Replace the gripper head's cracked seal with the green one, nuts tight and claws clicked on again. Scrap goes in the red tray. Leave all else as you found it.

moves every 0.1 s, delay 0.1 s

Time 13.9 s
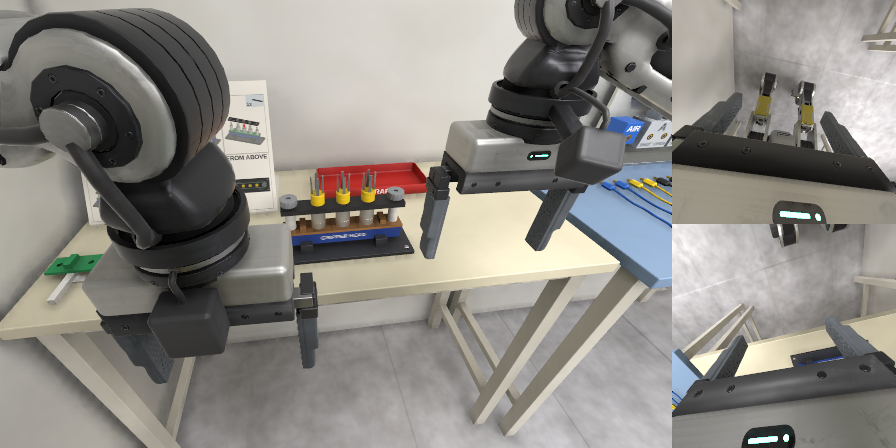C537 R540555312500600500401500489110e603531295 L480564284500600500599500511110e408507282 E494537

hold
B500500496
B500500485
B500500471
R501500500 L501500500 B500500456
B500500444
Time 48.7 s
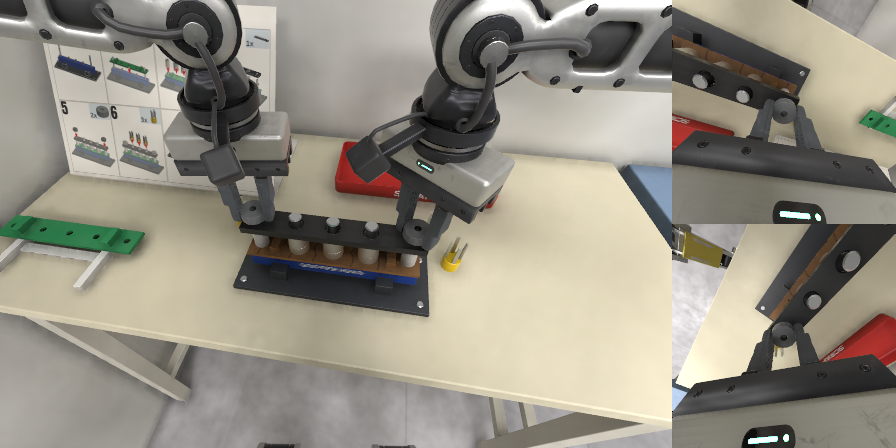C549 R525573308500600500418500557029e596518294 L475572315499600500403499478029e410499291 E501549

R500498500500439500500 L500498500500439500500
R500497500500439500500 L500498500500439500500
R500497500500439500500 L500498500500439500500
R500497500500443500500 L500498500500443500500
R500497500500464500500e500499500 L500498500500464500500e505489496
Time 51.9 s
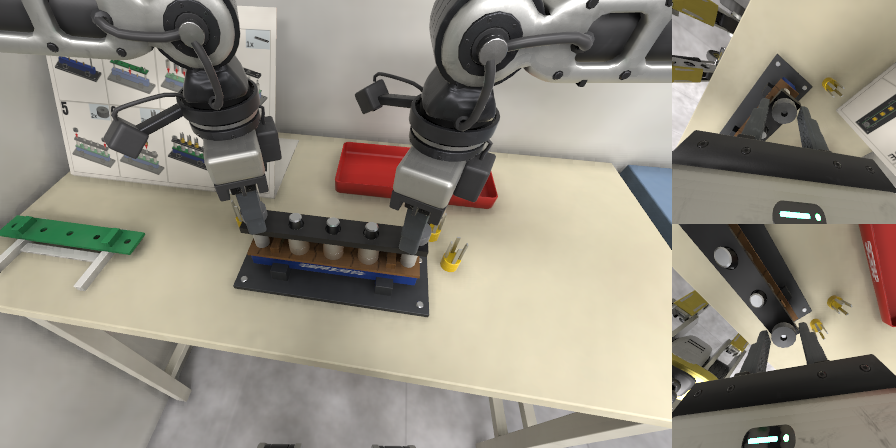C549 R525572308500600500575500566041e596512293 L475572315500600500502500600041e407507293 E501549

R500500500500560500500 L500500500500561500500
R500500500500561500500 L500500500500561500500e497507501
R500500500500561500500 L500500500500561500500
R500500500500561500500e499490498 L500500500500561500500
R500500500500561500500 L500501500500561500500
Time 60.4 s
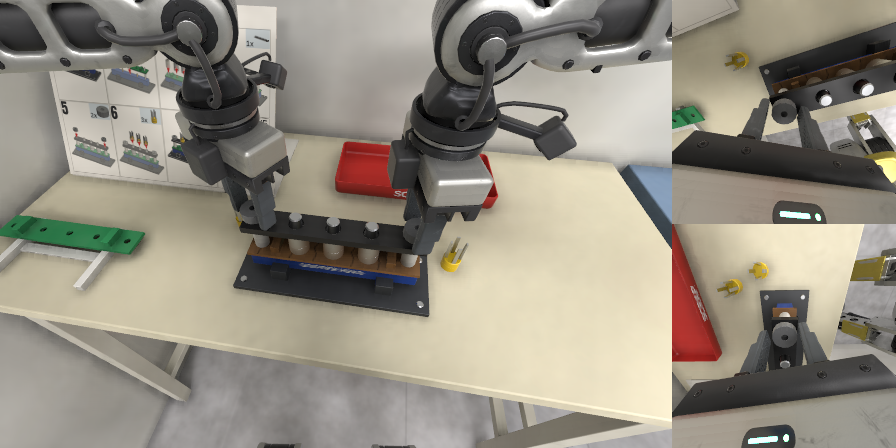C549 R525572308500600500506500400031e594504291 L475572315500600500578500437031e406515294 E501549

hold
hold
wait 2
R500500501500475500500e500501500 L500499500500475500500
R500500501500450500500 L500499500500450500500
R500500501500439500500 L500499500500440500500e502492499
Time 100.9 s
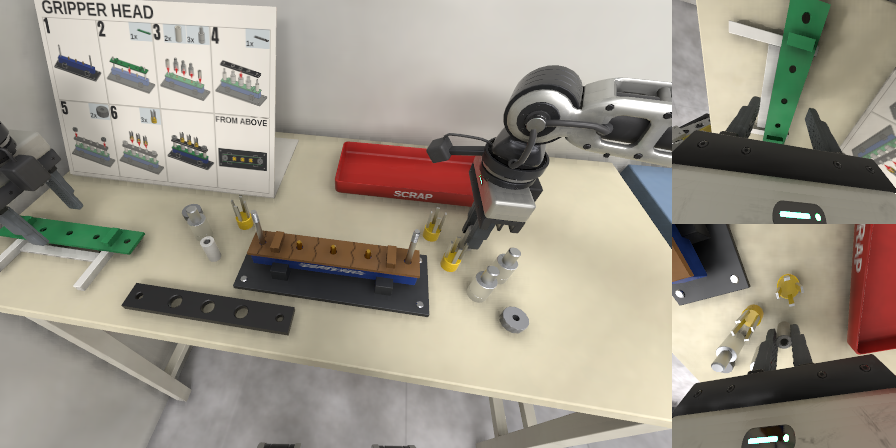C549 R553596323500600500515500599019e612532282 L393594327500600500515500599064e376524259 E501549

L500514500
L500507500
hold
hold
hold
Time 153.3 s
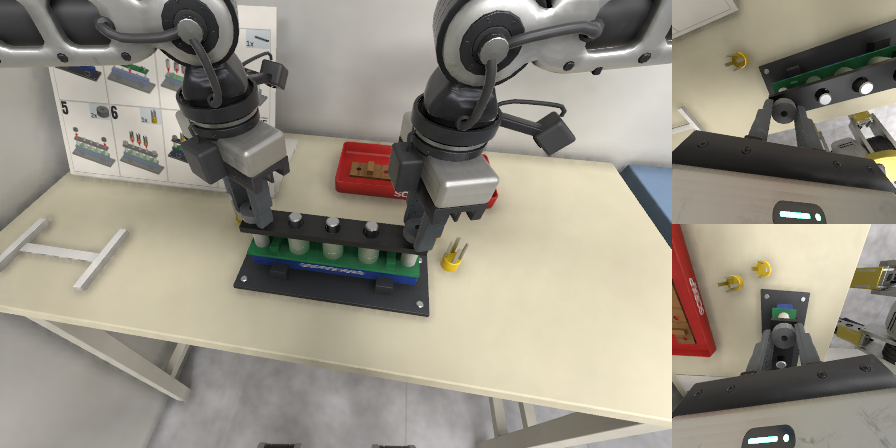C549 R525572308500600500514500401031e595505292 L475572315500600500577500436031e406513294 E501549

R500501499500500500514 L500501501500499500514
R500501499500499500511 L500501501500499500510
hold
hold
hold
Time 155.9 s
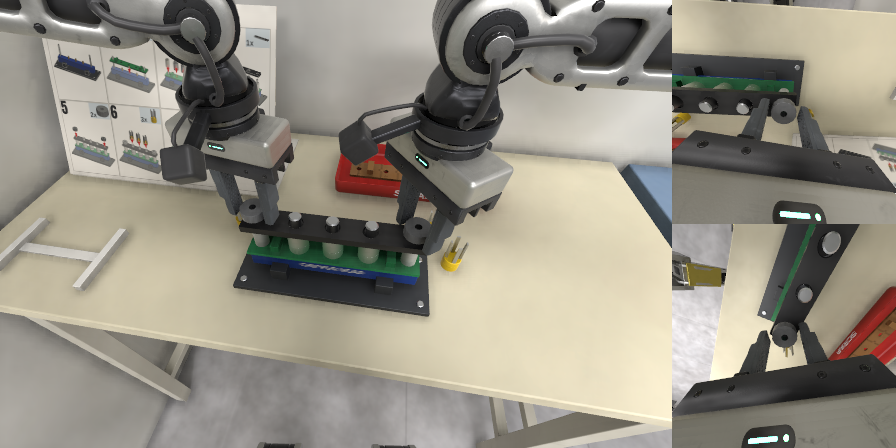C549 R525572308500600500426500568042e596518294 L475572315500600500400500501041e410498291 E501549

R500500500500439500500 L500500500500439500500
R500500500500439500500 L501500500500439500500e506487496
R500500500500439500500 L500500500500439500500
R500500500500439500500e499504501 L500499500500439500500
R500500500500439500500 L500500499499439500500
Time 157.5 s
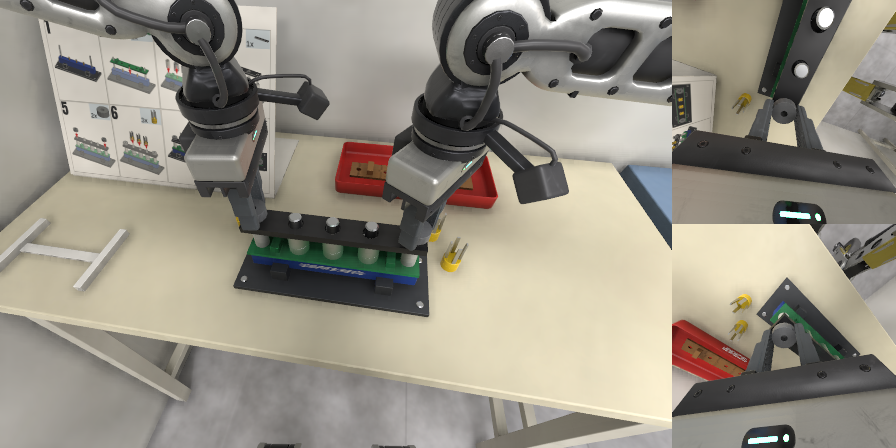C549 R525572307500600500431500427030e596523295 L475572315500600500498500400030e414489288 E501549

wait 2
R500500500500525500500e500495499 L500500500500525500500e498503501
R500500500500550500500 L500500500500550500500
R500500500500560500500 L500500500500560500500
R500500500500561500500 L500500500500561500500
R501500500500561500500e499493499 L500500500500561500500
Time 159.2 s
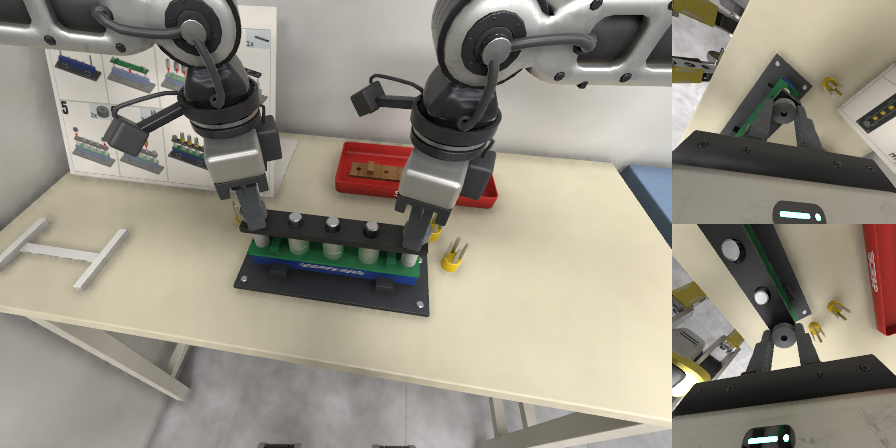C549 R525572308500600500561500580030e596515294 L475572315500600500492500600030e408505293 E501549

R501501499499561500500 L500501500500561500500
R501501499499561500500 L500501500500561500500
R501501499499561500500 L500501500500561500500e497507501
R501501499499561500500 L500501500500561499500
R501501499499561500500e498491498 L500501500500561500500
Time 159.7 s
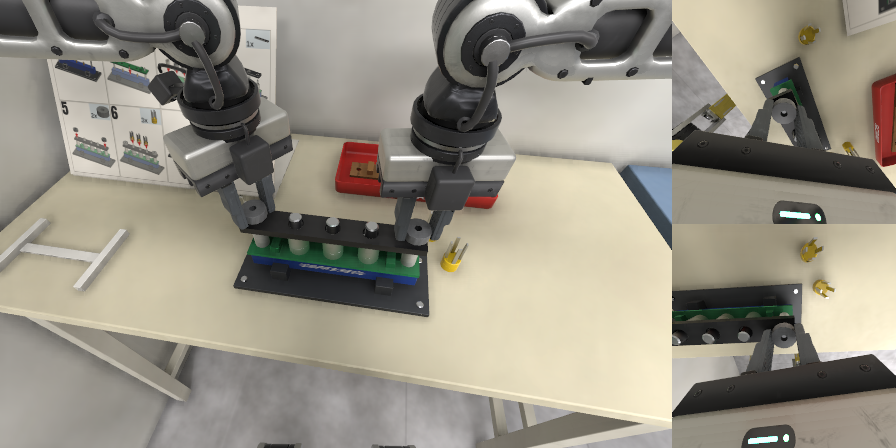C549 R525572308500600501598500480030e596511293 L475572315500600500586500551030e407509294 E501549

R501501499499561500500 L500501500500561500500
R500501499500561500500 L500501501500561500500e499506501
R500501499500561500500 L500501501500561500500
R500501499500557500500 L500501501500557500500
R500501499500536501500 L500501500500536500500
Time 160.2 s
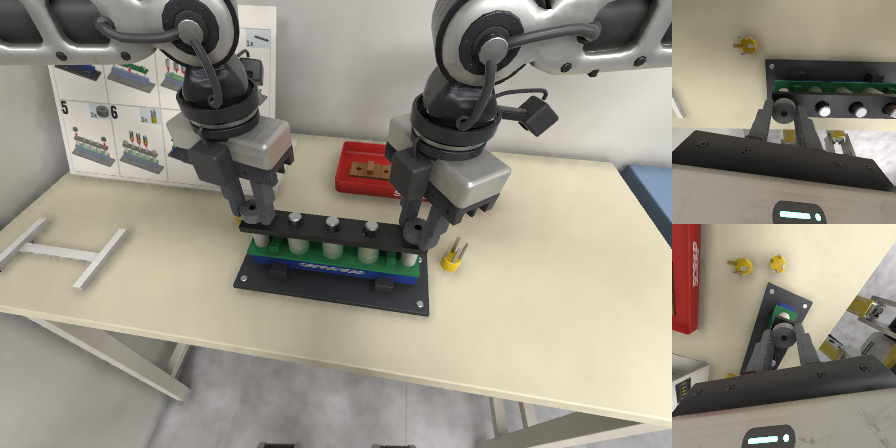C549 R525572308501600500526500403030e595506292 L475572315500600500584500446030e406513294 E501549

R500501499500513501500
R500501499500502500500 L500501500500502500500
hold
R500501499500500500515 L500501500500500500514
R500501499500499500511 L500501500500500500511
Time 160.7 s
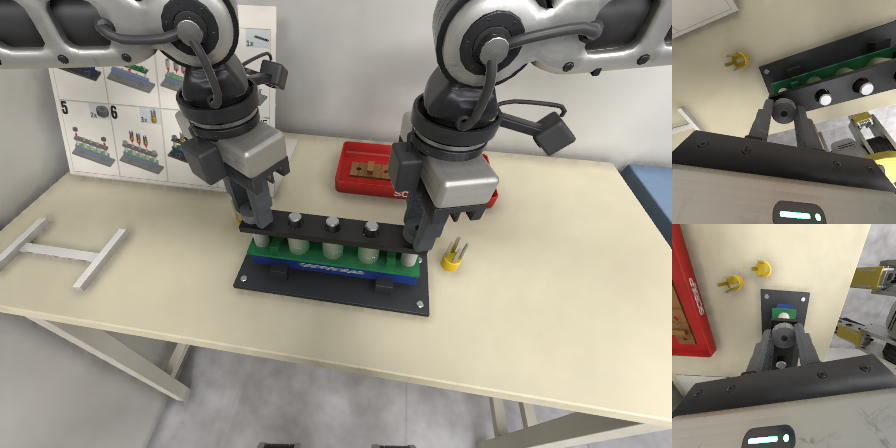C549 R525572307500600500514500401043e595506292 L475572315500600500577500437044e406514294 E501549

hold
hold
R500500501500500500500
hold
hold
hold
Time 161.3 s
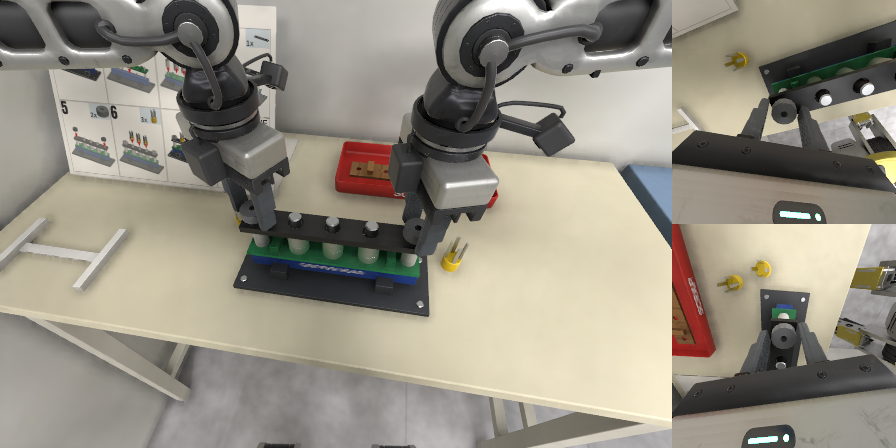C549 R525572308500600500515500401041e595506292 L475572315500600500577500437041e406514294 E501549

R500500500500475500500 L500500500500475500500e500494499
R500500500500450500500 L500500501500450500500
R500500500500440500500 L501500501500440500500
R500500500500440500500e501506501 L500500500500439500500e501493498
R500500500500439500500 L500499500500439500500
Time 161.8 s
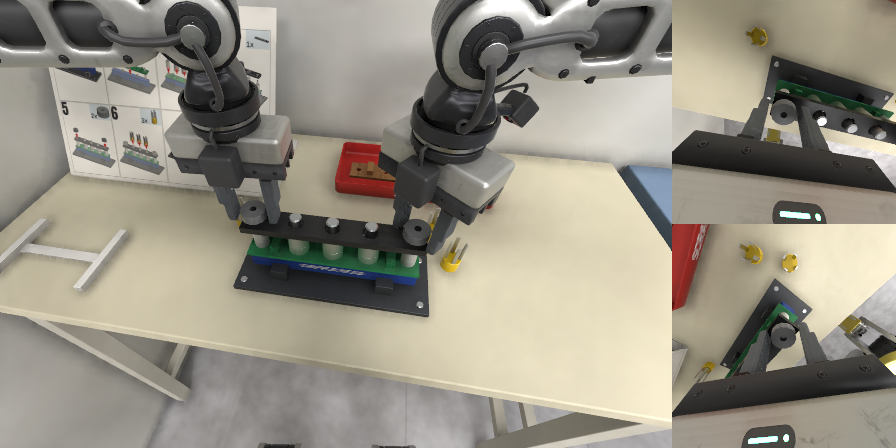C549 R525573308500600500581500441041e596509292 L475573315500600500599500511041e406511294 E501549

R500500500500439500500 L500499499500439500500
R500500500500439500500 L500500500500439500500e501492498
R500500500500439500500 L500500500500439500500
R500500500500439500500e500504501 L500500500500439500500
R500500500500439500500 L500500500500439500500
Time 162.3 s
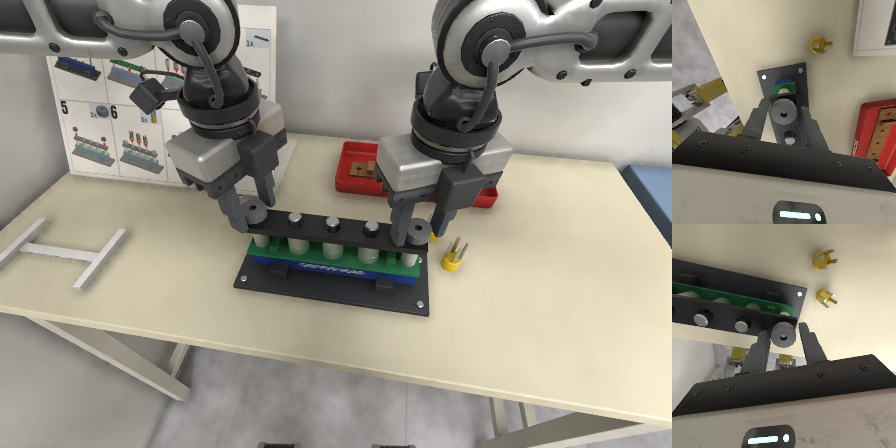C549 R525572307500600500588500548041e596513293 L475572315500600500533500594041e407507293 E501549

R500499500500439500500 L500500500500439500500e501490497
R500500500500439500500 L500500500500439500500
R500500500500439500500 L500499500500439500500
R500500500500439500500e500505501 L500500500501440500500
R500500500500440500500 L500500500500440500500
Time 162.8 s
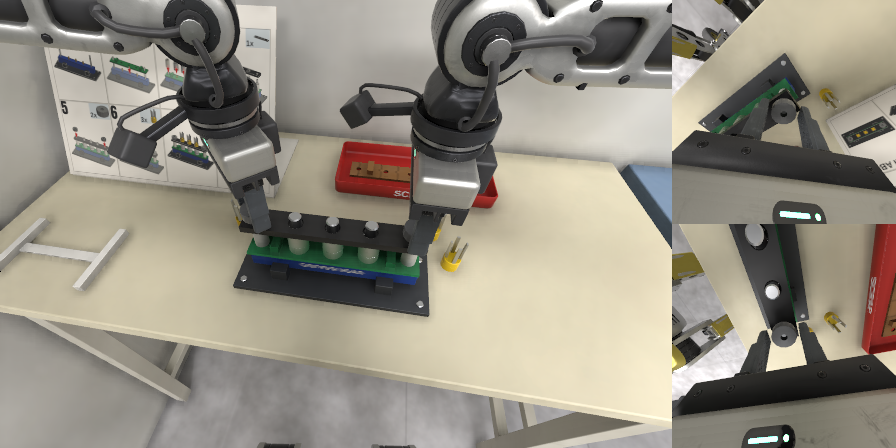C549 R525572308500600500484500599041e596516294 L475572315500600500422500563041e408502292 E501549

R500500500500440500500 L500500500500439500500e505488497
R500500500500439500500 L500500500500439500500
R500500500500439500500 L500500500500439500500
R500500500500439500500e500503501 L500500500500439500500e505488497
R500500500500439500500 L500500500500439500500
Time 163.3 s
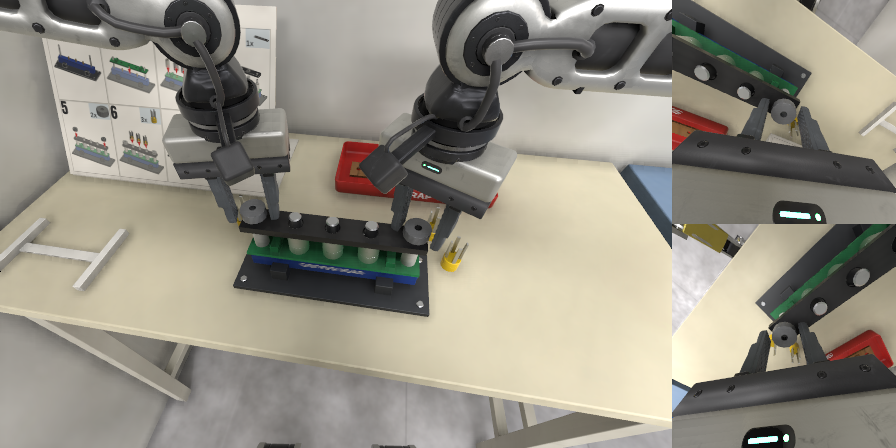C549 R525572307500600500408500540041e597520294 L475572315500600500406500467041e410497290 E501549

R500500500500439500500 L500499500500439500500
R500500500500439499500 L500500500500439500500e507487495
R500500500500439499500e499502501 L500500500500439500500
R500500500500443500500 L500500500499443500500
R500500500500464500500 L500499500500464500500
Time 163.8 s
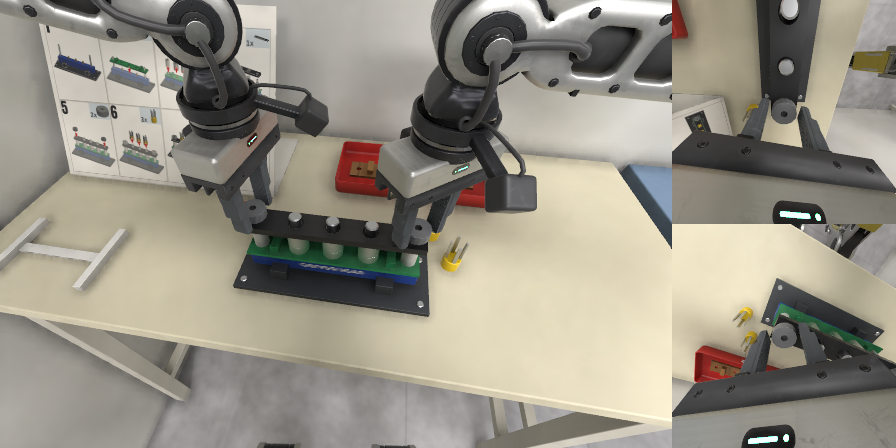C549 R525572307500600500428500431041e596522295 L475572316500600500494500400041e414490288 E501549

R500500500500487500500 L500500500500487500500
R500500500500498500500 L500500500
hold
hold
R500500500500500500460 L500500500500500500460
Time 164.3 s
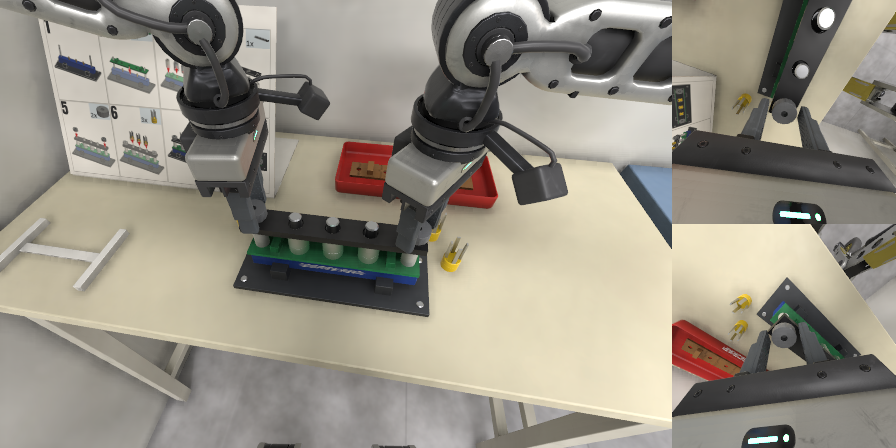C549 R525572307500600500431500427041e596522295 L475572315500600500498500400041e415489288 E501549

hold
hold
hold
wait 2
R500500500500525500500 L500500500500525500500
R500500500500550500500 L500500500500550500500
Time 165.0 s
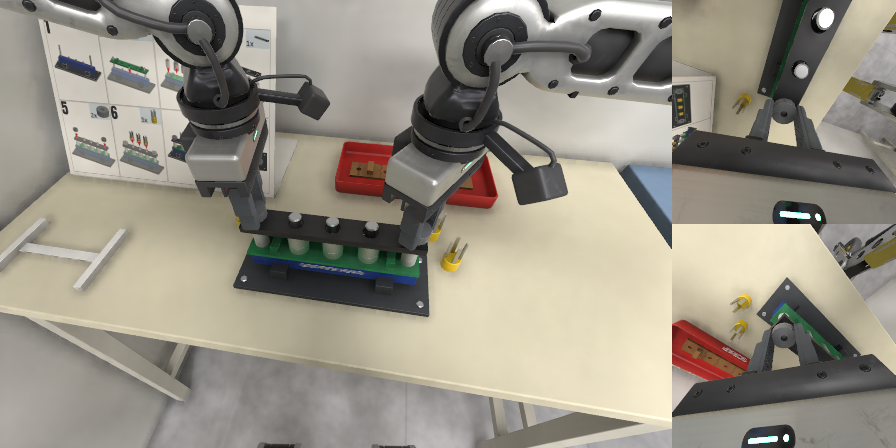C549 R525572307500600500422500437029e596522295 L475572315500600500485500401029e414490288 E501549

R500500500500560500500e500493499 L500500500500560500500
R500500500500561500500 L500500500500561500500
R501500500500561500500 L500500500500561500500e495510503
R501500500500561500500 L500500500500561500500
R501500500500561500500 L500500500500561500500
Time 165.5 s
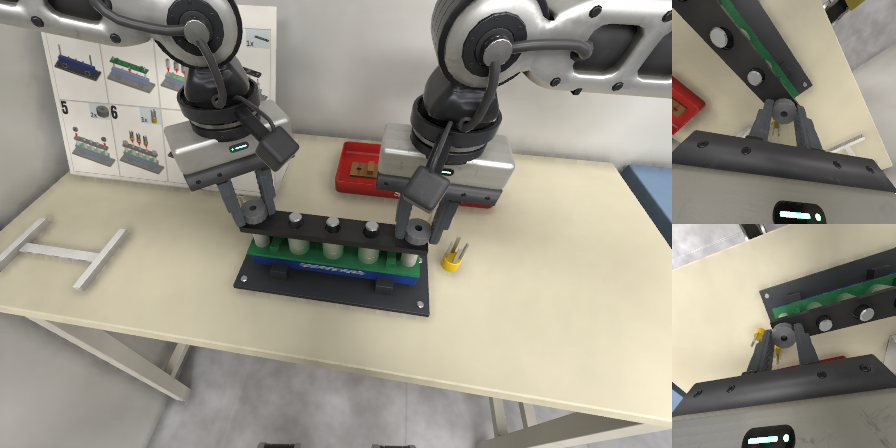C549 R525572307500600500409500542029e596519294 L475572315500600500405500470029e411497290 E501549

R501500500500561500500e500495499 L500501500500561500500
R501500500500561500500 L500501500500561500500
R501501500500561500500 L500501500500561500500e496509502
R501501500500561500500e502493498 L500501500500561500500
R501501500500561500500 L500501500500561500500
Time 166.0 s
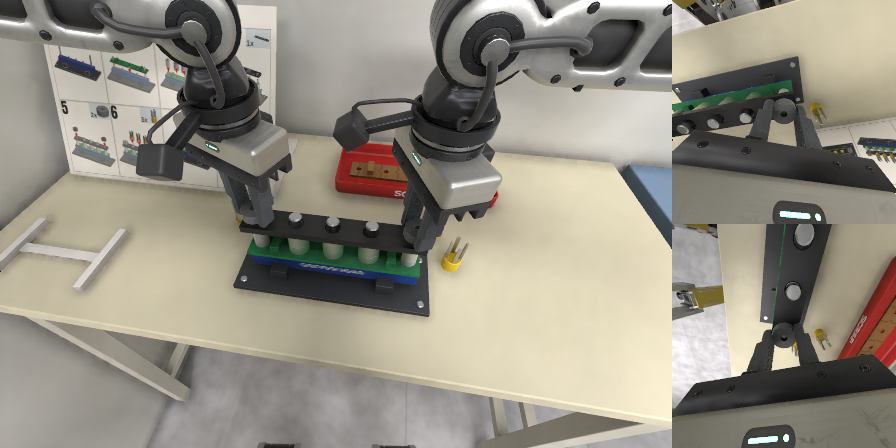C549 R525572308500600500509500600029e596516294 L475572315500600500440500580029e409502292 E501549

R501501500500562500500 L500501500500561500500
R501501499500561500500 L500501500500561500500e498508502
R501501499500561500500 L500501500500561500500
R501501499500561500500e499491498 L500501500500561500500
R501501499500561500500 L500501500500561500500
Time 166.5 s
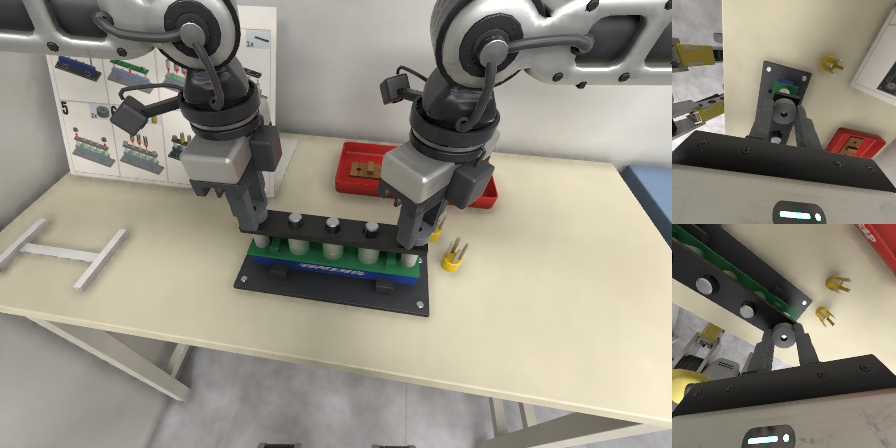C549 R525572308500600500594500535029e596513293 L475572315500600500546500589029e407507293 E501549

R501501499500561500500 L500501500500561500500
R501501499500561500500 L500501500500561500500e498506501
R501501499500561500500 L500501500500561500500
R501501499500561500500 L500501500500561500500
R500501499500561500500e498490498 L500501500500561500500e499506501
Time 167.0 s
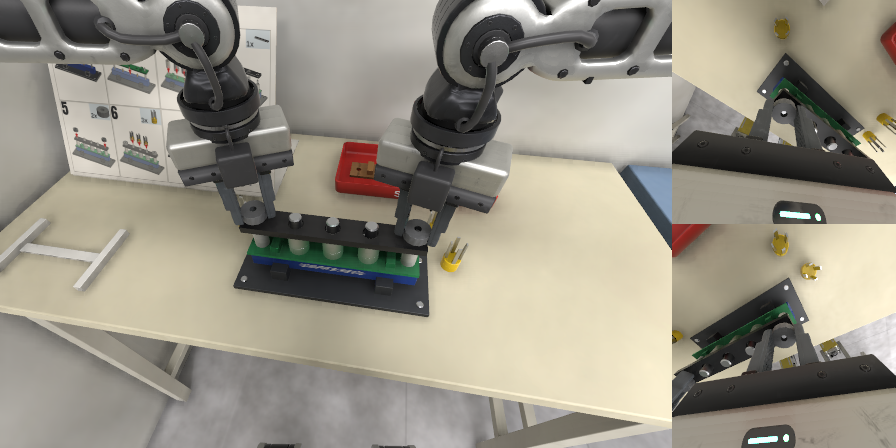C549 R525572308500600500579500439029e596510293 L475573315500600500600500509029e406512294 E501549

R500501499500561500500 L500501500500561500500
R500501499500556500500 L500501500500557500500
R500501499500536500500 L500501500500536500500
hold
R500501499500502500500 L500501500500502500500
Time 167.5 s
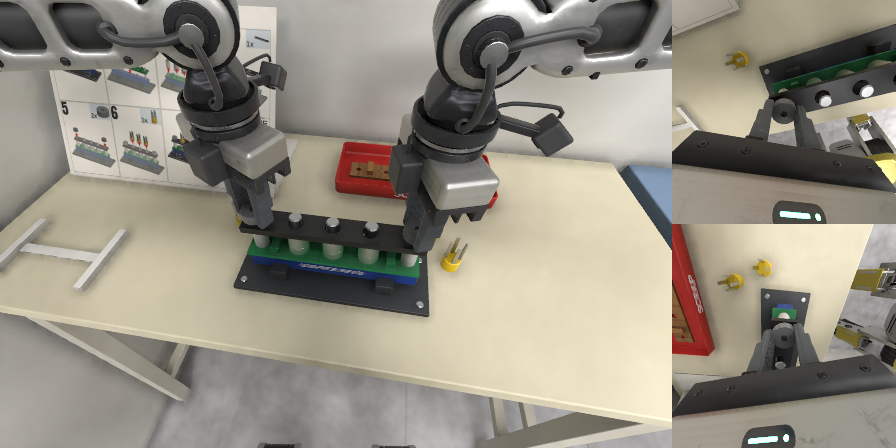C549 R525573308500600500515500401029e595507292 L475573315500600500578500437029e406514294 E501549

hold
R500501499500500500515 L500501500500500500514
R500501499500500500512 L500501500500500500512
hold
hold
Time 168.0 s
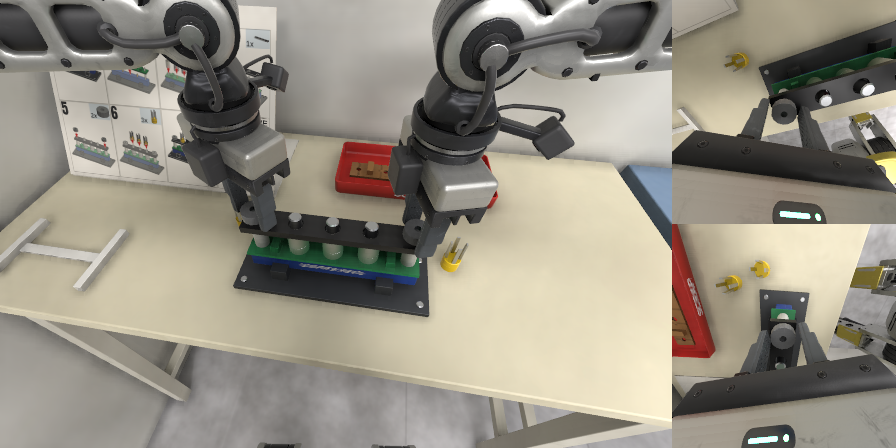C549 R525573307500600500514500401041e595507292 L475573315500600500577500437041e406514294 E501549

hold
L500500500
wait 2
R500500501500475500500 L500500500500475500500e500495499
R500500500500450500500 L500500500500450500500
R500500500500440500500 L500500500500440500500
R500500500500439500500 L500500500500439500500e501492498
R500500501500439500500e500505501 L500500500500439500500
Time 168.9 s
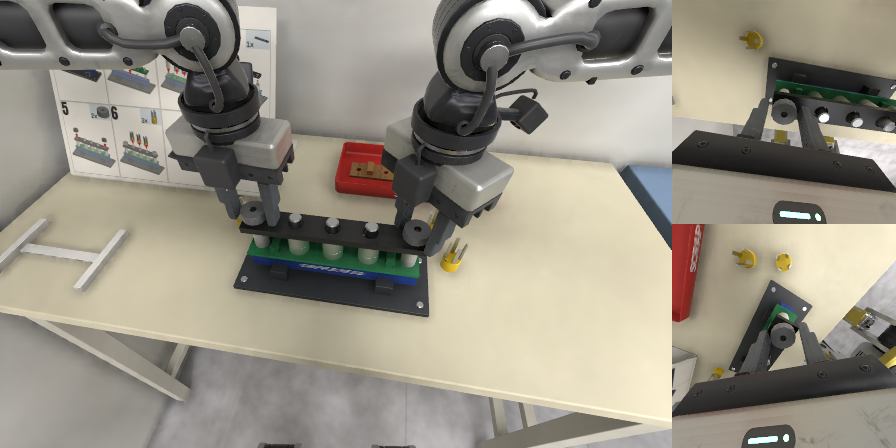C549 R525573307500600500574500433041e596510293 L475573315500600500600500500041e406511294 E501549

R500500500500439500500 L501499500500439500500
R500500500500439500500 L500500500500439500500
R500500500500439500500 L500500500500439500500e501492498
R500500500500439500500 L500500500500439500500
R500500500501439500500 L500500500500439500500
